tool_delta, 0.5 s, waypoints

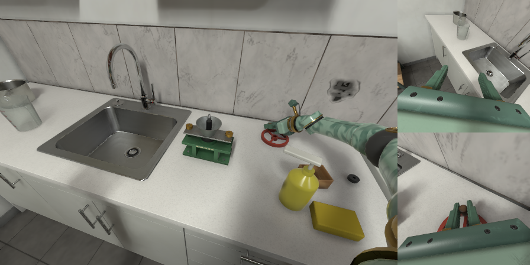R 330 484 670, -44 56 70, 85 0 53, 17. L -478 229 209, -47 50 73, 84 -1 54, 72. Base. Head -28 38. Camera 1400, 0 62 79, 100 0 0

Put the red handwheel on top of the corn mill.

R520501487500500500492 L500500500500500500499 B500500500
